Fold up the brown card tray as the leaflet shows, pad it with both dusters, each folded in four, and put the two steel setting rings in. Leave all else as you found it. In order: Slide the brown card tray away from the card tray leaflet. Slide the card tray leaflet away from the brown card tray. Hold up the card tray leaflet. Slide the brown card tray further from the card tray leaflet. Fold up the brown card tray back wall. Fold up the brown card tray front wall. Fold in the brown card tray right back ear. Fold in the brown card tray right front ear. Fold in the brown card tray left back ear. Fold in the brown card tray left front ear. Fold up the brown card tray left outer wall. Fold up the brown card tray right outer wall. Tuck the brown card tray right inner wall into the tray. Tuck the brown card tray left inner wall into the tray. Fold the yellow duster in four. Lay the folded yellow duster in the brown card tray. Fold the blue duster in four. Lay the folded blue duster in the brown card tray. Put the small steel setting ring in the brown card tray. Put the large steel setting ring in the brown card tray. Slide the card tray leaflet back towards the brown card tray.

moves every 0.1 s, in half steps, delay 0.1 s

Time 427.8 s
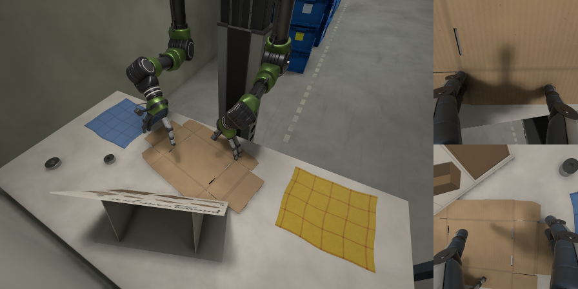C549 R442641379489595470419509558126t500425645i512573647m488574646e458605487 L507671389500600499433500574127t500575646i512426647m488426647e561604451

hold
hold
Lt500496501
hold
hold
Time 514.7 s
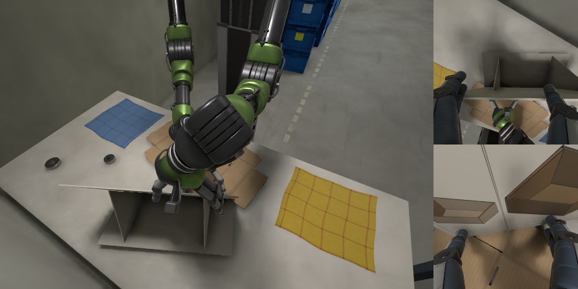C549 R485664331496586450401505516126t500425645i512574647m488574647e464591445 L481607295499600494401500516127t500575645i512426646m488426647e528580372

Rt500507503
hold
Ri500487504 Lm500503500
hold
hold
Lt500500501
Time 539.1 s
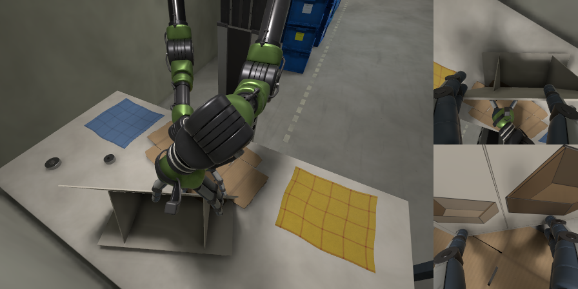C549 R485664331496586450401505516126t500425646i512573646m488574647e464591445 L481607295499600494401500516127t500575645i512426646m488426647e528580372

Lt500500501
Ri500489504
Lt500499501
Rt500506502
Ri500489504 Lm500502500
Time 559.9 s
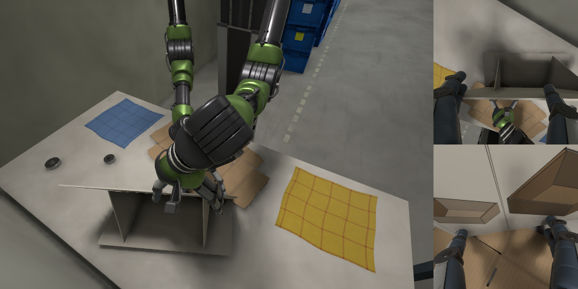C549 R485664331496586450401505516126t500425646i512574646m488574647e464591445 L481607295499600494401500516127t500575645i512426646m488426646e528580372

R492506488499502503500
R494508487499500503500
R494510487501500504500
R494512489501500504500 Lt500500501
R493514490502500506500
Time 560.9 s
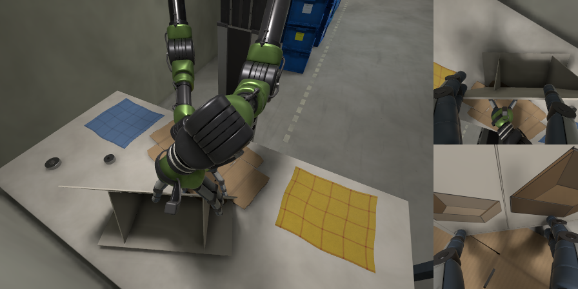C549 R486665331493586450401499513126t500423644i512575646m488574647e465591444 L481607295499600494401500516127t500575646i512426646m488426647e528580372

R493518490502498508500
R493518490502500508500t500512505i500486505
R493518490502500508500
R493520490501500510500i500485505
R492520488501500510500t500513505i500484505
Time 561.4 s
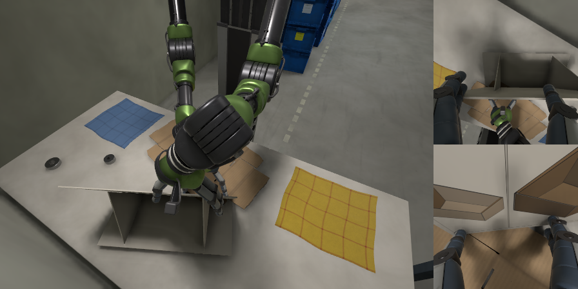C549 R486667331490586450401495511126t500423644i512577646m488574647e465590443 L481607295499600494401500516127t500575646i512426646m488426647e528580372

R492520488501500510500i500483505 L499508523t500500499
R490520488501500508500t500515506
R490520488501500508500i500482505
R490520488503500510500t500515506i500482505 Lt500501500
R490520488t500515506i500481506 Lt500501500m500502500
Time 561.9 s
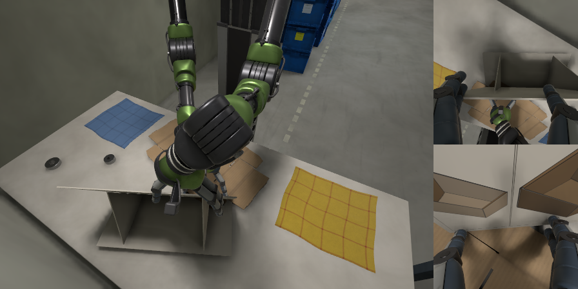C549 R486668332488586450401490508126t500423645i512576645m488574647e466589442 L481607295499600494401500516127t500575645i512426646m488426647e528579372

R492518488502502508500i500481506 Lt500501500
R490520488501502508500t500516505i500481506
R490522488501500508500i500481506 Lt500501500
R490522488t500517505
hold
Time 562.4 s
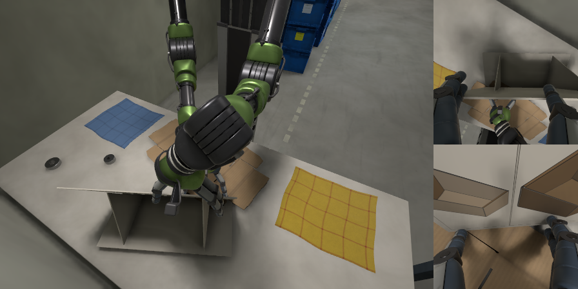C549 R486668332487585450401489508126t500425645i512575646m488574647e466589442 L481607294499600494401500515127t500575646i512426646m488426646e528579371

hold
R499498503500500500500i500480506 L499498503500500500500t500501500m500501501
Ri500480506
Rt500515505
Rt500513504 L501498508
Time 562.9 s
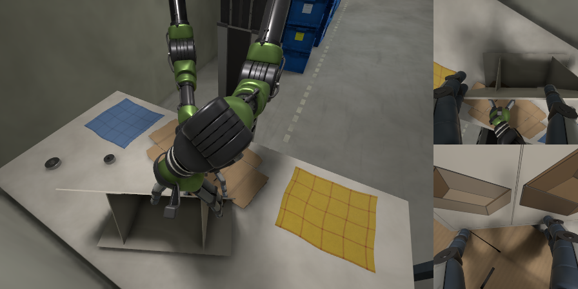C549 R487667332488586450401491508126t500428647i512569648m488574647e466591444 L480607293499600495401500515127t500576645i512426646m488428647e528579371

Rt500512504i500487503
R495508497t500511504i500489503 Lt500499500m500499500
Rt500510503i500491502
Rt500509503i500493502 Lm500499500
Ri500494501
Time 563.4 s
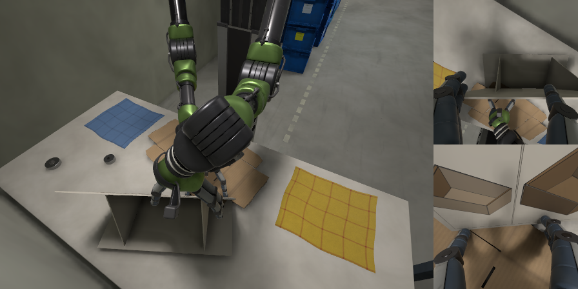C549 R487667332488585449401491508125t500429647i512567649m488574647e466590444 L481607293499600494401500514127t500575646i512426646m488426647e528578371

Rt500508503i500496501
R492510496t500508503i500497501
Rt500507503i500498501
Rt500507502i500499500 Lm500500499
Rt500506502i500500501
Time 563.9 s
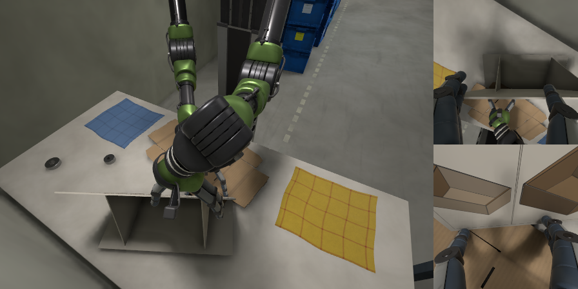C549 R487667332489586449401492507126t500428647i512568648m488574647e466591444 L481607293500600494401501514127t500575646i512426646m488426647e527578370

Ri500501500
Rt500506502i500501500
Rt500506502i500501500
Rt500506502
Rt500506502i500501500 Lm500499500
Rt500506502
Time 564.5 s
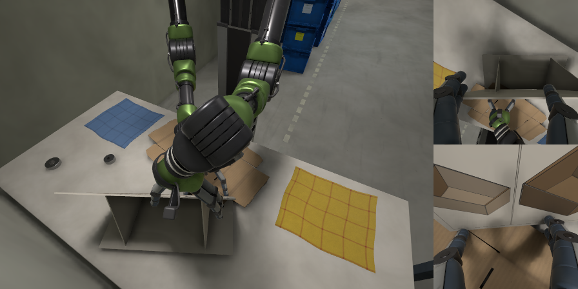C549 R487666332490586449400492506126t500426646i512573647m488574647e466591444 L481607293500600494401500514127t500575646i512426646m488427646e527578370

Rt500506502i500499500 Lm500499500
Lm500499500
Ri500498500 Lt500501499
Rt500506503
hold
Rt500507503
Ri500497501 Lt500502499
hold
Rt500508503i500496502 Lt500503499m500501500
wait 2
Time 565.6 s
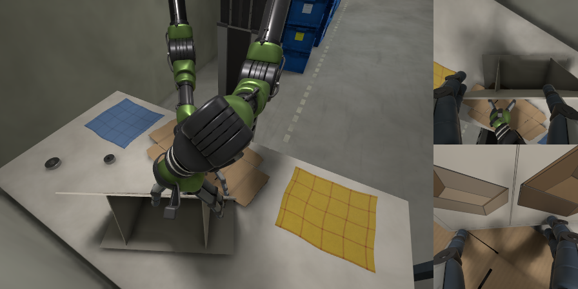C549 R487667333491586449400493506126t500425645i512575646m488574647e466591444 L481607293500600494401501514127t500575645i512426646m488426646e528578371

Ri500495502 Lt500503499
hold
Rt500509504i500494503
hold
Ri500493503
hold
Rt500510503
hold
Ri500492502
hold
Lm500499501
Rt500511504i500491503
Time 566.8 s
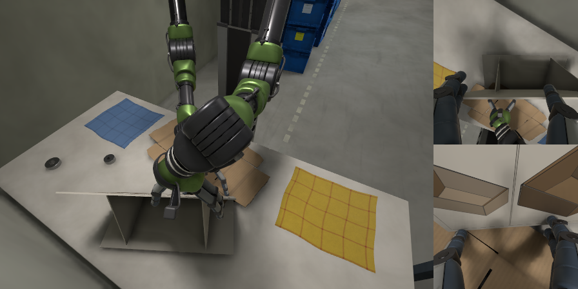C549 R487667333490586450400492506126t500424645i512575646m488574647e466591444 L481607293500600494401501515127t500575646i512426646m488426647e528578371

hold
Ri500490504
Rt500512504
Rt500512505 Lm500502500
Ri500489504
hold
Rt500513505 Lm500501500
Ri500489504
Ri500488504
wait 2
Rt500514504 Lm500501500
Ri500487504
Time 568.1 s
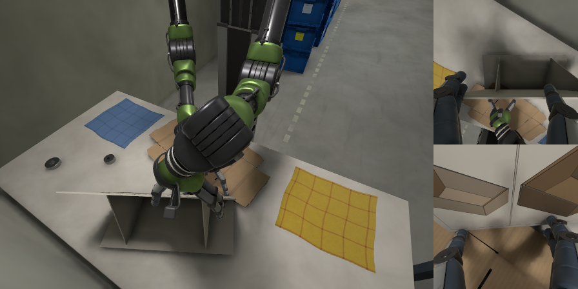C549 R487667333490586450401492507126t500425645i512575646m488574647e466591444 L481607293500600494401501515127t500575645i512426646m488427647e528578371

hold
hold
Rt500514505
Ri500486505 Lm500499499
Rt500515505
Ri500486505 Lm500499500
hold
Ri500485505
Rt500515506 Lm500499500
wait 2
Rt500516505i500485504
hold
Lt500501499
Ri500484504
hold
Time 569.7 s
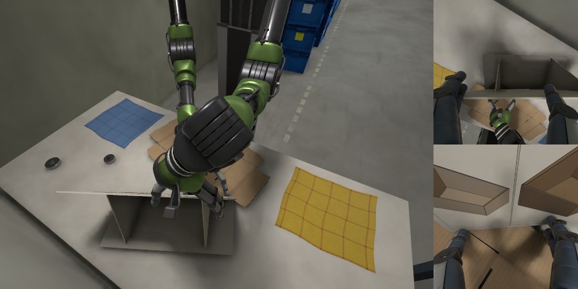C549 R487667333490586450401492507126t500425645i512574646m488574647e466591444 L481607293500600494401501515127t500575645i512426646m488426647e528578371

hold
Ri500485505
Rt500516505i500485505 Lt500502500
hold
hold
Lm500499499
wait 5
Lt500500499
hold
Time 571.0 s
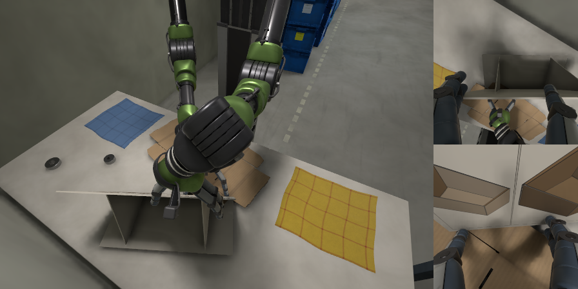C549 R487667333489586450401492507126t500426646i512573647m488574647e466591444 L481607293499600494401500515127t500575646i512426646m488427646e528578370

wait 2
Rt500515505 Lm500498500
hold
Lt500502500
Ri500486504
hold
Ri500487504
hold
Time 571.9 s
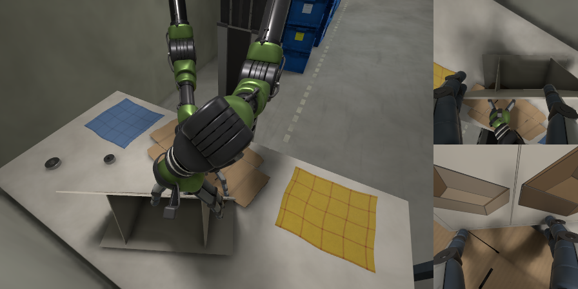C549 R487667333489586450401492507126t500425645i512572647m488574647e466591444 L481607293499600494401500515127t500575646i512426646m488426647e528578370

Lm500500499
hold
hold
Ri500488504
hold
hold
Lm500498500
Ri500489504 Lt500500499
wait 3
Rt500514505i500489503
hold
Ri500490503
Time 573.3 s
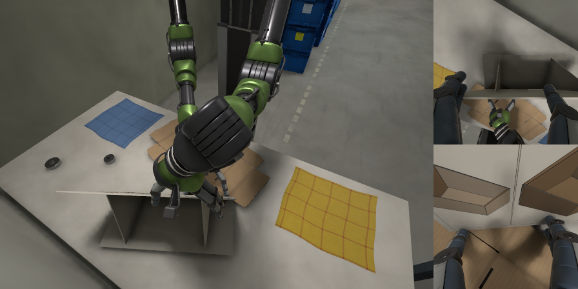C549 R487667333489586450401492507126t500426646i512572647m488574647e466591444 L481607293500600494401500515127t500575645i512426646m488425647e527578370

Lt500502500
hold
hold
Lm500500499
Ri500491503
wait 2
Rt500513504
Lm500498500
Ri500491502
hold
Lt500500499
hold
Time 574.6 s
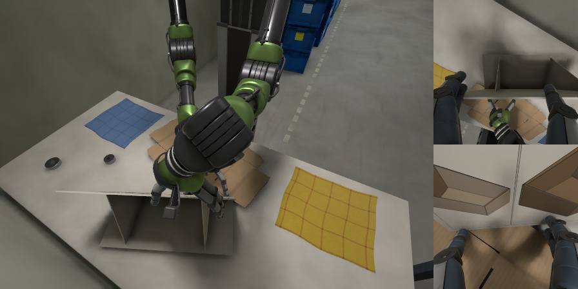C549 R487667332490586450401492507126t500426646i512573646m488574647e466590444 L481607293499600494401500515127t500575645i512426646m488426647e528578371

Ri500491503
Lt500501500
Rt500512504
Ri500492504
hold
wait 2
